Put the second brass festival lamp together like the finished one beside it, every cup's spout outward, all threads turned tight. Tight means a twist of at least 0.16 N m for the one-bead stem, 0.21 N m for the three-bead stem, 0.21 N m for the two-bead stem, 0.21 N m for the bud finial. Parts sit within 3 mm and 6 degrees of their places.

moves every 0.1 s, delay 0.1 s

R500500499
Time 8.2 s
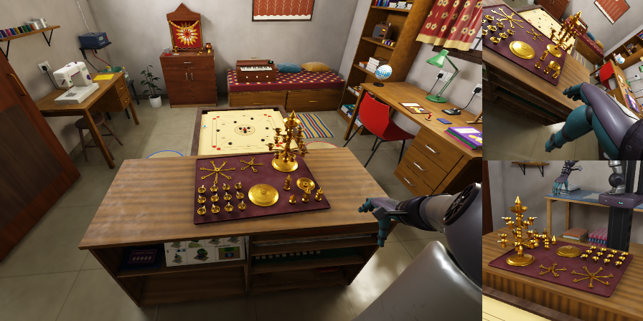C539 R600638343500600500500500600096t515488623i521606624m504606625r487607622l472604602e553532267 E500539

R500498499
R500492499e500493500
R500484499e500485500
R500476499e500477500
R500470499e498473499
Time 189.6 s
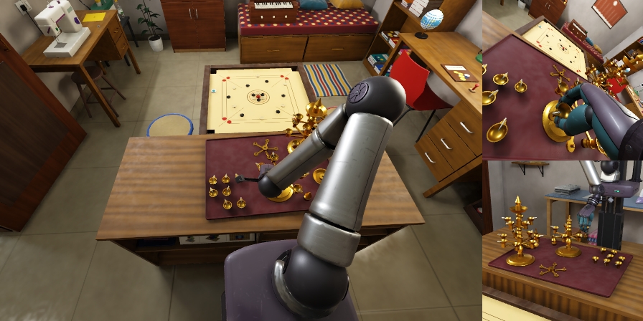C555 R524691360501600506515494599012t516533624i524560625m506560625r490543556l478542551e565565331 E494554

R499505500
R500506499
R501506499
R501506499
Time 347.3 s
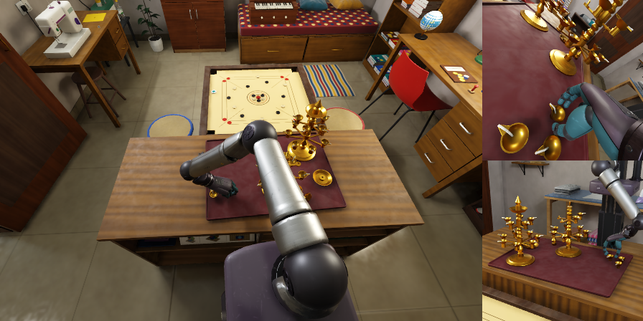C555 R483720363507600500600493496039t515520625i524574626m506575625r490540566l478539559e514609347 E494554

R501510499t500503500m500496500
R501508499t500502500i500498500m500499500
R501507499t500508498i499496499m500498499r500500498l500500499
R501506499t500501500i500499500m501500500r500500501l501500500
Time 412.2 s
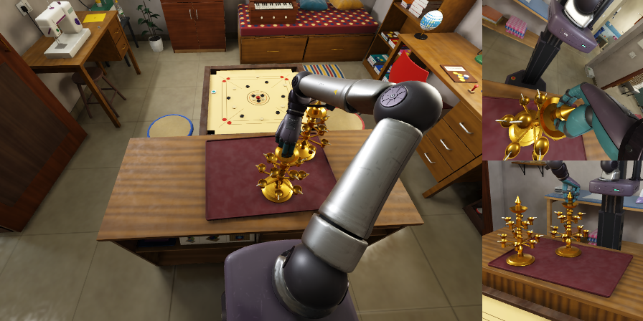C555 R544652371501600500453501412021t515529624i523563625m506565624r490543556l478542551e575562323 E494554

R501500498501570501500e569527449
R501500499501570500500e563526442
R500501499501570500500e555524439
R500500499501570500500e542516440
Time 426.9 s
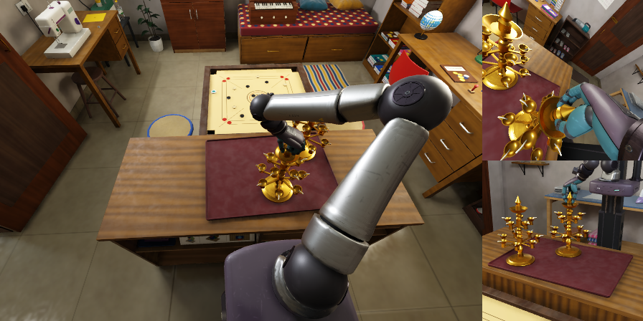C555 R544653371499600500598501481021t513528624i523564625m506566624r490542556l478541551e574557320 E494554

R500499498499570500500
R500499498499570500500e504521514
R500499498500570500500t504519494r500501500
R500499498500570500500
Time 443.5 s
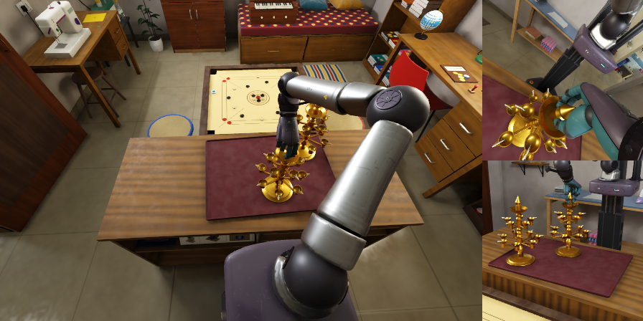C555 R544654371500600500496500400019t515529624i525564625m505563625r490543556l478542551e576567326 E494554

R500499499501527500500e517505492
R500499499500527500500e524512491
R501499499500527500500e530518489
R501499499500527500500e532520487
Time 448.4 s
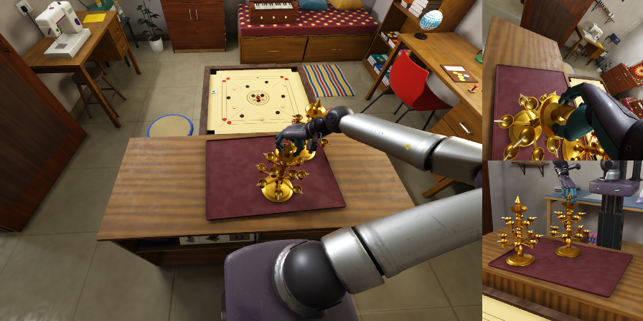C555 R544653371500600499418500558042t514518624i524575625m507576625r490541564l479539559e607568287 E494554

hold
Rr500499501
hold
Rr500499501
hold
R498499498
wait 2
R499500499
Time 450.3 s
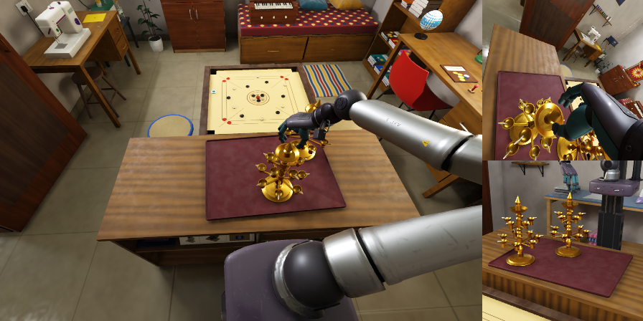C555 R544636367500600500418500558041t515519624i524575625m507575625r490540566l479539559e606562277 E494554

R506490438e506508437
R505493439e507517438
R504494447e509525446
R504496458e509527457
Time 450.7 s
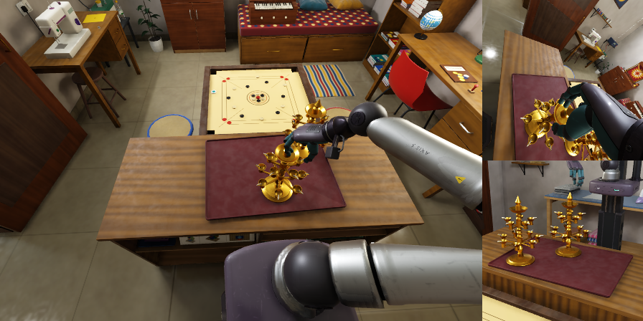C555 R546632348500600501418500558041t515519624i524575625m507575625r490540566l479539559e608564256 E494554

R502497474e506520474
R501499488e503511488
Re501503498
R499500500499500499500
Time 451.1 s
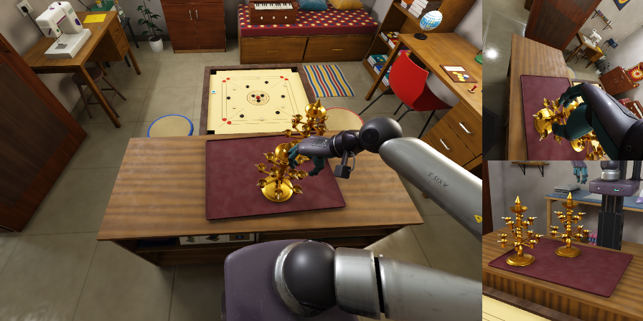C555 R547631337500600501418500558041t515519624i524575625m507575625r490540566l479539559e610571245 E494554

hold
hold
R500500499
hold
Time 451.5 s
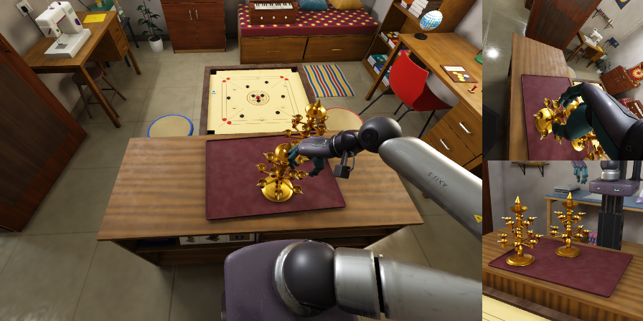C555 R547631337501600500418501558041t515519624i524575625m507575625r490540566l479539559e610571245 E494554

hold
hold
hold
hold
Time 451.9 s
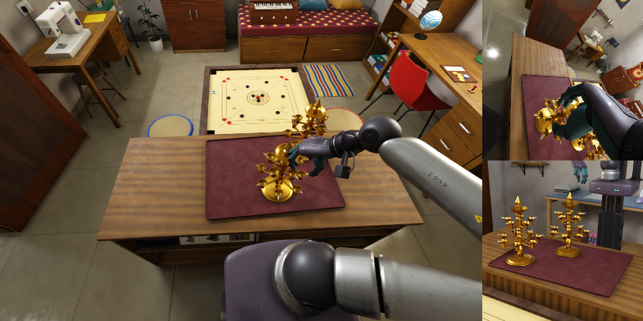C555 R547631336501600500418501558041t515519624i524575625m507575625r490540566l479539559e610571245 E494554

hold
hold
hold
hold
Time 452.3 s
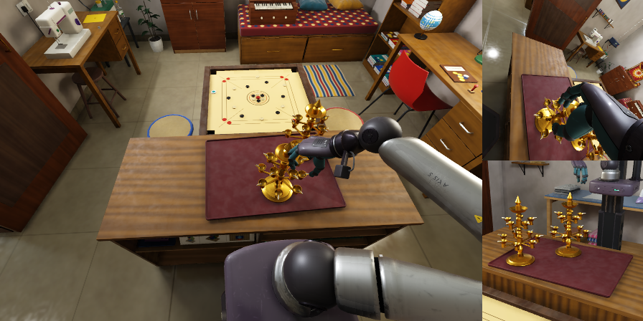C555 R547631336501600500418501558041t515519624i524575625m507575625r490540566l479539559e610571245 E494554

done
